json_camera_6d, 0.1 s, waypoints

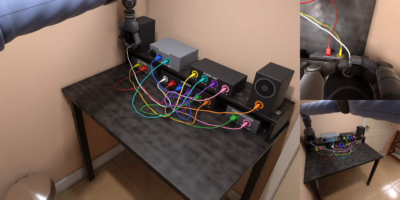R -113 -310 1462, -2 74 67, -74 -46 49, 1, tips 0 -14 159, 15 8 160, -15 10 161. Base. Camera 775, 1 -80 -60
{"arm": {"position": [-0.113, -0.310, 1.462], "rotation": [-0.669, 0.484, -0.563, -0.742, -0.460, 0.487], "gripper": 0.001, "thumb": [0.000, -0.014, 0.159], "index": [0.015, 0.008, 0.160], "middle": [-0.015, 0.010, 0.161]}, "base": [0.000, 0.000, 0.000]}

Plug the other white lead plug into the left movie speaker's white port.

{"arm": {"position": [-0.113, -0.310, 1.462], "rotation": [-0.672, 0.487, -0.558, -0.741, -0.463, 0.487], "gripper": 0.000, "thumb": [0.000, -0.014, 0.156], "index": [0.015, 0.013, 0.158], "middle": [-0.015, 0.013, 0.158]}, "base": [0.000, 0.000, 0.000]}
